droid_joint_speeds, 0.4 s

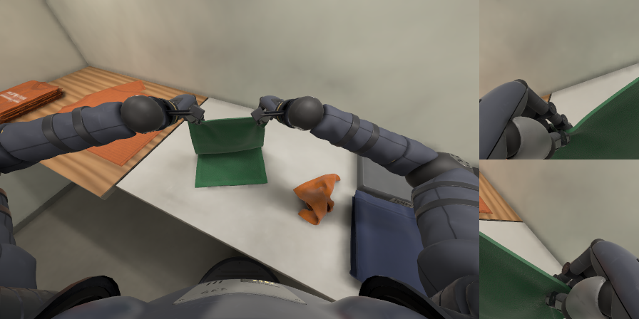R joints 69 41 -67 118 33 -69 66, 579 -68 213, 32 23 -92, 92 18 36, 0, tips 17 41 125, 22 53 127, 2 48 125, -12 47 122, -28 49 110. L joints 86 54 -83 127 37 -67 79, 554 133 233, 34 -19 -92, -93 7 -36, 0, tips 15 -45 124, 23 -54 127, 4 -43 123, -13 -47 122, -28 -49 109. Torso joints 662. Base. Head 0 52. Camera 126 0 567, 62 0 -78, 0 -100 0

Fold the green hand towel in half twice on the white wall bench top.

[0.18, -0.22, 0.05, -0.56, 0.31, 0.07, -0.30, 1.00, 0.000, 0.000, 0.000, 0.000, 0.000, 0.000, 0.000, 0.000, 0.000, 0.000, 0.000, 0.000, 0.000, 0.000, 0.000, 0.09, -0.20, 0.07, -0.58, 0.40, 0.19, -0.41, 1.00, 0.000, 0.000, 0.000, 0.000, 0.000, 0.000, 0.000, 0.000, 0.000, 0.000, 0.000, 0.000, 0.000, 0.000, 0.000, -0.001, 0.000, 0.000, 0.000, 0.00, 0.00]
